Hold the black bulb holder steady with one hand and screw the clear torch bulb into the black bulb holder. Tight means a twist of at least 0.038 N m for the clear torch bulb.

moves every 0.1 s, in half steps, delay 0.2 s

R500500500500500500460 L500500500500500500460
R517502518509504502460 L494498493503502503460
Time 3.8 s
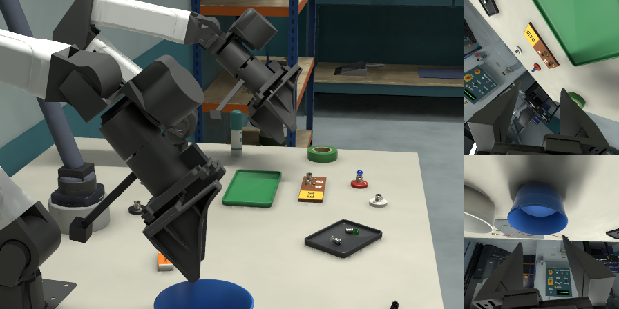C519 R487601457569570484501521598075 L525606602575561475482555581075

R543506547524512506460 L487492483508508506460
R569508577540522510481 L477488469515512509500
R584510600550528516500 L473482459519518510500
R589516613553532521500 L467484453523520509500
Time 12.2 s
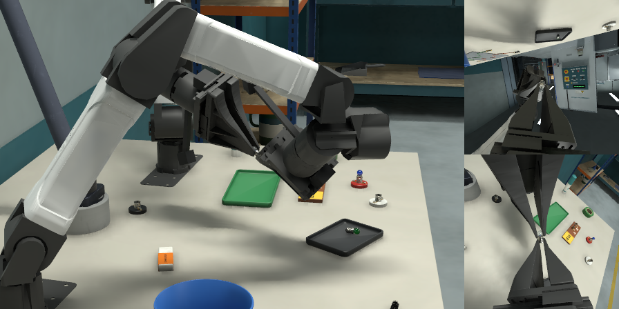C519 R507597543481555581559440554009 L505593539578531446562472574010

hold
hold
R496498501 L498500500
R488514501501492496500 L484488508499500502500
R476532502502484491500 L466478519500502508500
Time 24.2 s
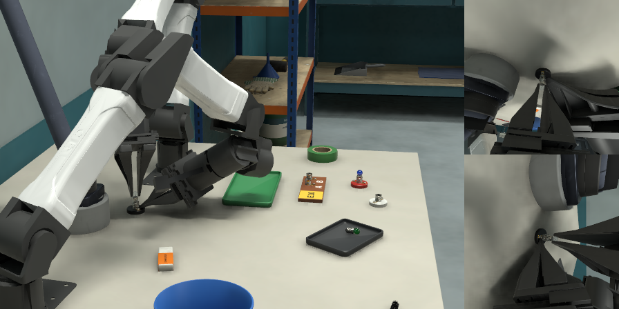C519 R455628569427555541444418512000 L452621560501589454599505511010

L497508519503636495500
L497506519505598497500
L499506519508550498509
L498504515509476502500
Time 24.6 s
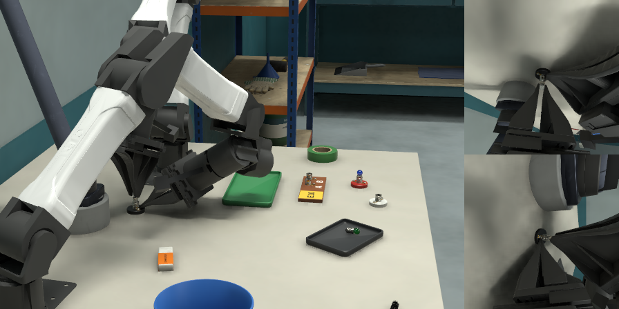C519 R455628569427555541444418512000 L451621559470588464576499435010

L497504511508416506500
L499502504504378507500
L498500500502364508500
L499500496502360508500
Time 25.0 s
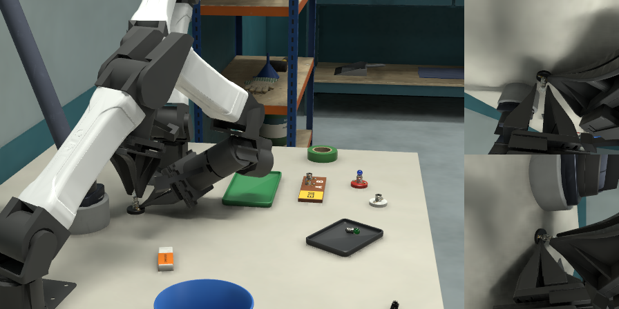C519 R455628569427555541444418512000 L451622561476589462586501449019

L500500494502358508500
L500500494502358508500
L502498491501358506500
L502498493501360504500
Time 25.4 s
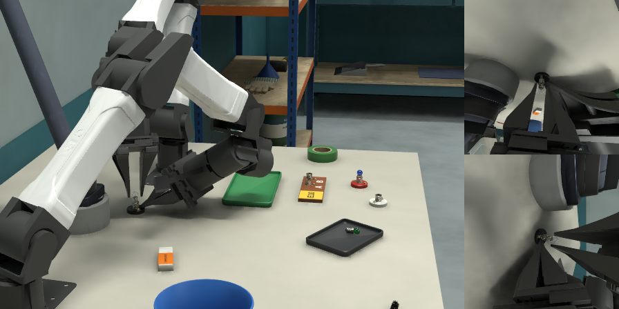C519 R455628569427555541444418512000 L451622561504590457598505519019

L505498495500366502497
L503498497500402500500
R522568488 L503498497500444500497
hold
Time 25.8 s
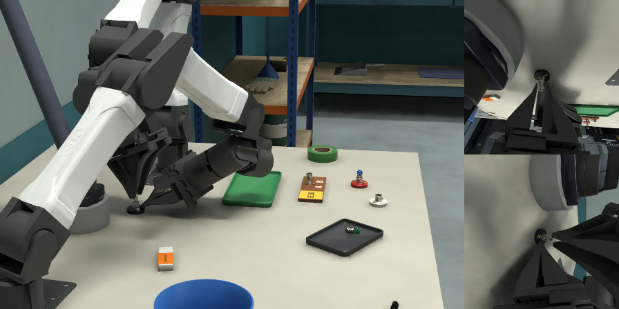C519 R455628569427555541444418512000 L452622561533592478543507590016

L501500498500494498497
L500500498
L502498500500500498497
hold
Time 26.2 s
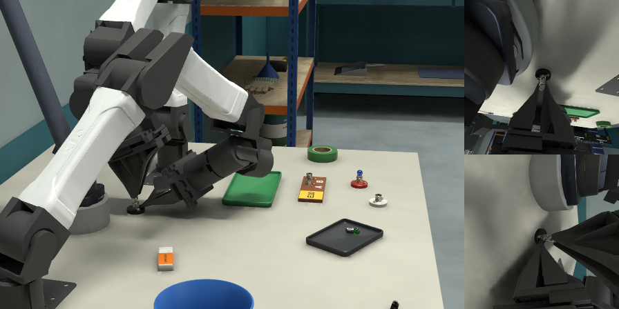C519 R455628569427555541444418512000 L452622561536592483529507596010

hold
L500502502500546498500
L501504504500594498500
L498504507499628496500
L498504509499640494500
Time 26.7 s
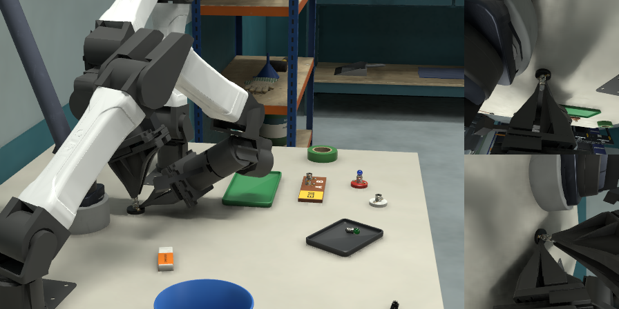C519 R455628569427555541444418512000 L452622561535592480534507594010

L496506509499642494500
L497506513500642494500
L497506513500644494500
L496508516501642496500
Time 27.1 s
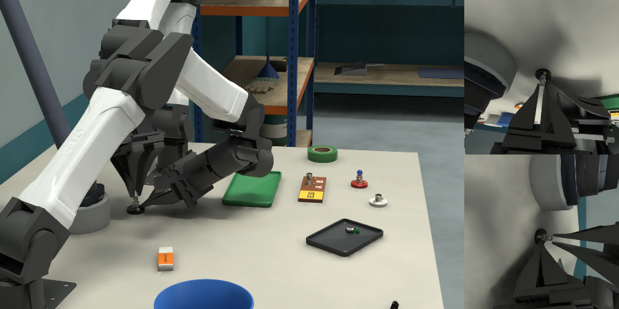C519 R455628569427555541444418512000 L452621560513589457590507542010

L498508517503642495500
L498506517503636495500
L498506517505600497500
L498506517506548499509
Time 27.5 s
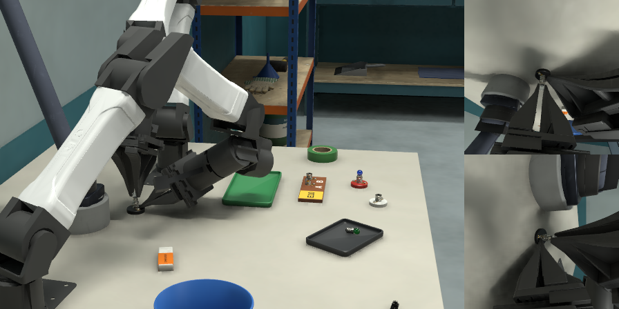C519 R455628569427555541444418512000 L452621560480588457592502460010

L498504515507476502500
L499502511508416506500
L500502508508378508500
L500504508506364509500
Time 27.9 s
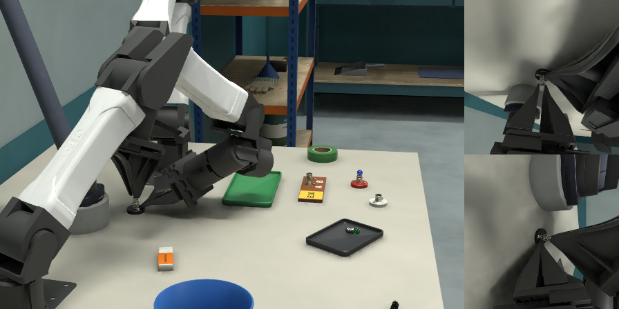C519 R455628569427555541444418512000 L451621560468588466571499430010

L500504506506360509500
L501502504506360507500
L502502501506358507500
L503500497503358505500
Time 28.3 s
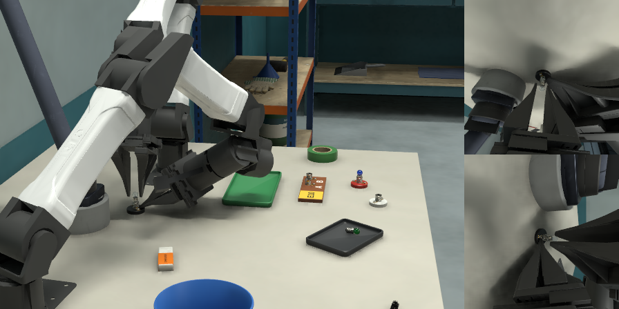C519 R455628569427555541444418512000 L451622560495589455600505499019

L503498495501358504500
L505498495500366502497
L505500495500402500500
L505500497500446500497
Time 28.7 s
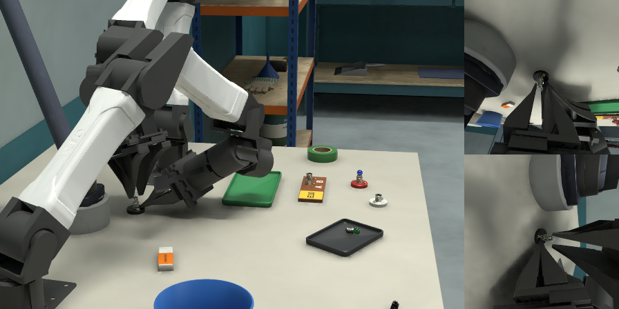C519 R455628569427555541444418512000 L452622561526592469566507575019

hold
L500500500501494498497
hold
L502500500501498498497
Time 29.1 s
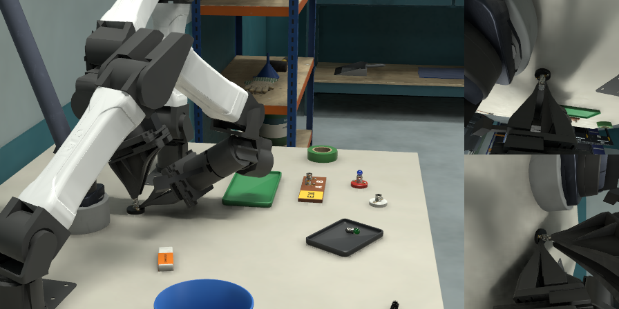C519 R455628569427555541444418512000 L452622561535592483528507596013

L502500501500508498500
L499502502500548498500
L500504506500592498500
L496504507499626496500
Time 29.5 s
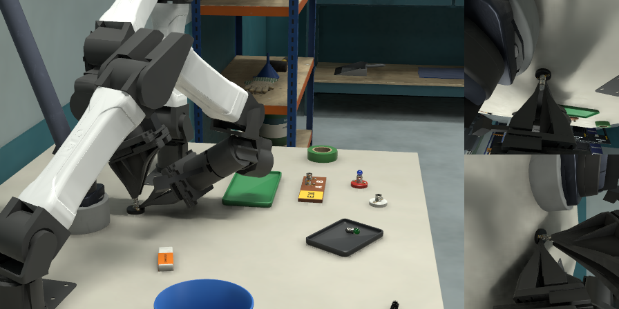C519 R455628569427555541444418512000 L452622561536592483529507596010

L496504509499638496500
L495506512501642496500
L495506514501642496500
L494508516501644496500
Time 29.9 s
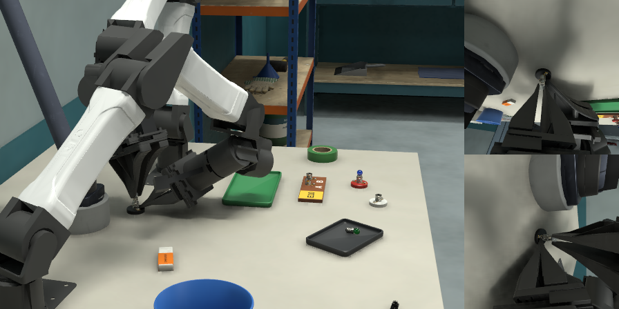C519 R455628569427555541444418512000 L452622560521590462580507560010

R522568488 L495508520501644496500
L497508519503642495500
L497508521505634495500
L499508521505598497500
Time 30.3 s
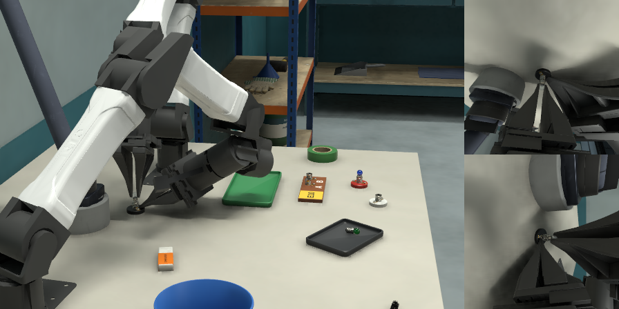C519 R455628569427555541444418512000 L451621559488588455598503480010

L499506521508550498509
L498506517509476502500
L499504513508416506500
L499502504506378507500
